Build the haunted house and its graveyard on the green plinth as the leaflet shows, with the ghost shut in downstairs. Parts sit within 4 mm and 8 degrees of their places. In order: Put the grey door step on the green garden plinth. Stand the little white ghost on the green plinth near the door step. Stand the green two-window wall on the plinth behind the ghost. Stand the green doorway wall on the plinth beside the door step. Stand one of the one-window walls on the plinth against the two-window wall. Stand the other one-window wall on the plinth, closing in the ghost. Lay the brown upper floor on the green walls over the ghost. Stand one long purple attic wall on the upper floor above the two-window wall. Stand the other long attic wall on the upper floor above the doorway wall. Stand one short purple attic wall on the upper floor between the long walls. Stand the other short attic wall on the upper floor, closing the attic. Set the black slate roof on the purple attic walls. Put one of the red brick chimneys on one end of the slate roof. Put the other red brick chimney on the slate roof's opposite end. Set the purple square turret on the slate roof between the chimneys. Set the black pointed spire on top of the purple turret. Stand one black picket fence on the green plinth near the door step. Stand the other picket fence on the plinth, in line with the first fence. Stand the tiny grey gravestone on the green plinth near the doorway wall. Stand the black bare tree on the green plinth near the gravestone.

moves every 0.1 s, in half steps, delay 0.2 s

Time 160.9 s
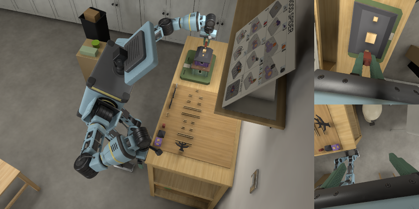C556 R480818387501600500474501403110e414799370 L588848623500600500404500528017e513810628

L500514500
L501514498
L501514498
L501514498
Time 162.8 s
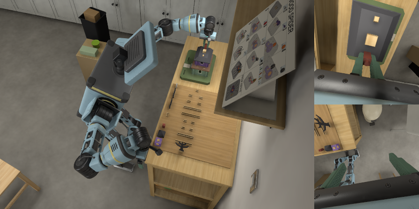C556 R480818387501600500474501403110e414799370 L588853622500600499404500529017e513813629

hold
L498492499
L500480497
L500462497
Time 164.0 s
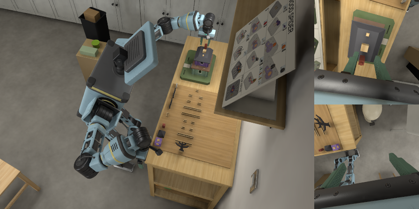C556 R480818387501600500474501403110e414799370 L582840611500600499404500529040e512809630

L444534404
L444536404
L445534407
L445534407e510502490
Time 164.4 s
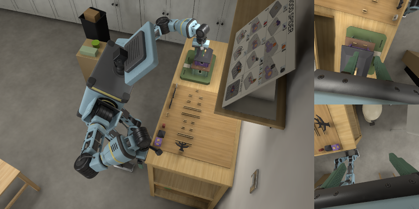C556 R480818387501600500474501403110e414799370 L571846591501600500404500529040e509812633

L445536407
L446536405499500502500
L446536405
L446532408499500502500
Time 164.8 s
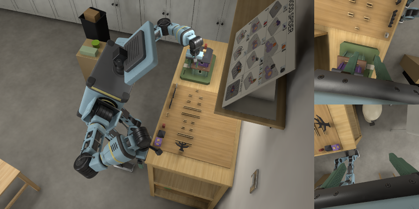C556 R480818387501600500474501403110e413798370 L559853570501600500404501528040e511813631

L445534409
L445534409e537504450
L446534408499500502500e540502440
L446532408
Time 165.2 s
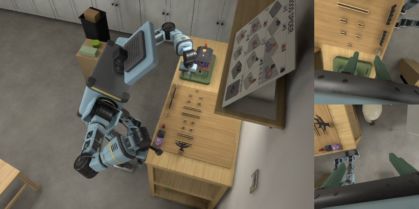C556 R480818387501600500474500403110e413798370 L548861550500600500404500528040e518816623

L446534408
L446534408
L446534408
L446532408e530512410
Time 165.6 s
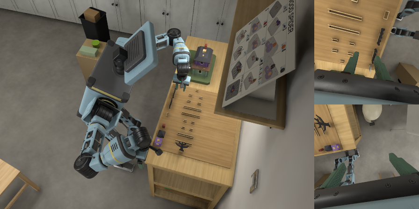C556 R480818387501600500474500403110e413798370 L536868530500600500404500528040e527817609

L448532409e525512406
L448532409500500500500e518516402
L448536409e511522398
L448536409e503522398
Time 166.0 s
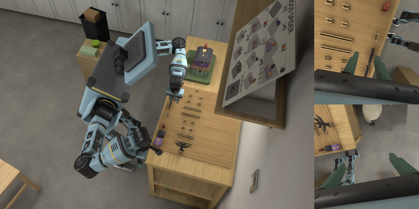C556 R480818387501600500474500403110e414799370 L525875510500600500404500528040e534821589

L448540412e497526400
L454542418e491528411
L460544430e487528423
L473542453
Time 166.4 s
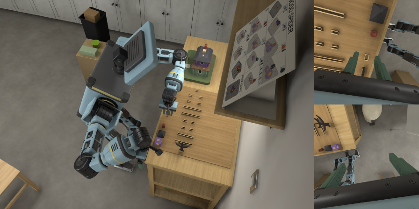C556 R480818387501600500474500403110e414799370 L514884490500600501404500528040e535826567

L485536476
L494522491
L500510497
hold
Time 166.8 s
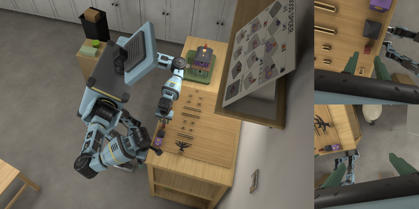C556 R480818387501600500474501403110e414799370 L508892481500600500404500528040e532831554

hold
L499512502
L499526502
L499540502
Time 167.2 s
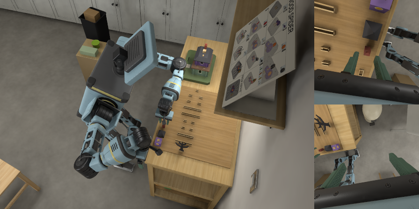C556 R480818387501600500474501403110e414799370 L509893481500600500404500528040e532832554

L497544500
L498540499
L500530500
L500516500
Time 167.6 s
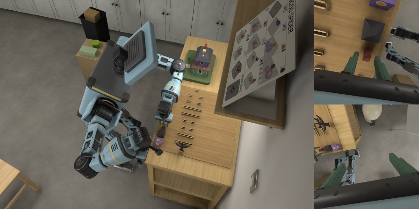C556 R480818387501600500474501403110e414799370 L508902481500600500404500528040e531836554

L500506500
hold
L500500500500500500460
hold
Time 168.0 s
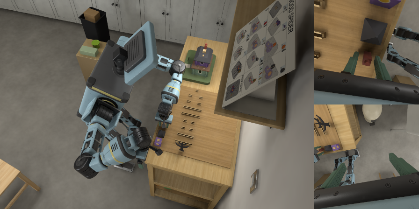C556 R480818387501600500474501403110e414799370 L508905481500600500404500528040e531839554

hold
hold
hold
hold
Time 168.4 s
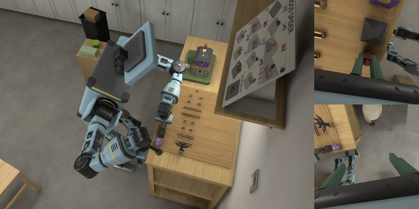C556 R480818387501600500474501403110e414799370 L508905481500600500404500528017e531839554

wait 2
L500484503
L504466508
L517452525e514466528
L530444547e517458550
L541442565
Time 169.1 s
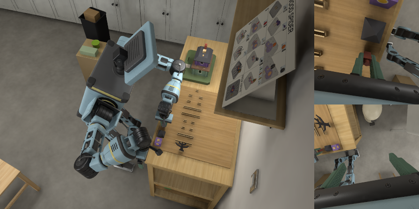C556 R480818387501600500474501403110e414799370 L509901482500600500404500528017e531837555

L550446577
L554454585
L553456587
L554460588
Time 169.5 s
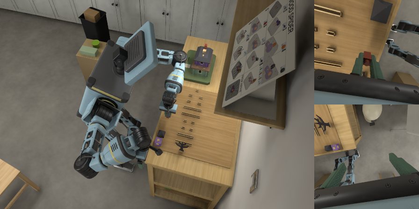C556 R480818387501600500474501403110e414799370 L517889495500600500404500528017e535829570

L556460586e486468592
L554462588e479470592
L554462588e474474588
L556462589
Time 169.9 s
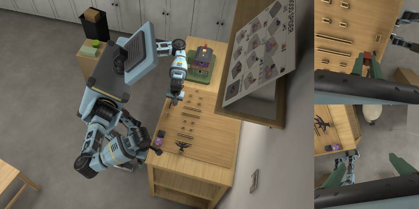C556 R480818387501600500474501403110e414799370 L529880514500600500404500528017e533823591

L557462587
L557460587
L556460586
L554460588
